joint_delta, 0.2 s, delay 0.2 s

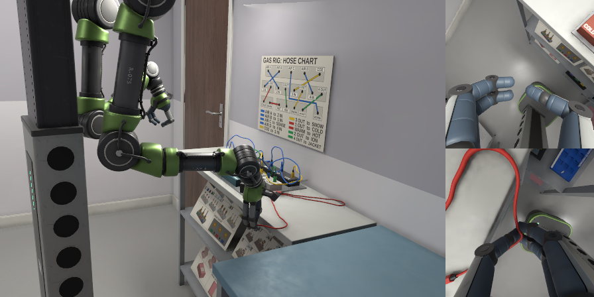R joints 18 -18 105 30 -59 127, 395 -274 839, 1 -2 -100, -90 -43 0, 0, tips 0 -4 145, 12 3 147, -12 2 147. L joints 26 -14 140 27 -110 100, 358 341 1058, 11 33 -94, 48 -84 -24, 16, tips 0 17 130, 12 -16 131, -12 -16 130. Torso joints 743. Base. Camera -262 -1037 1334, 55 80 -24, 83 -56 3

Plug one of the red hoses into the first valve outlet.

R501499512497490505500t500514493i500489495m500488495 L500500500500500500501t500500500i500501500m500501500 B500500500
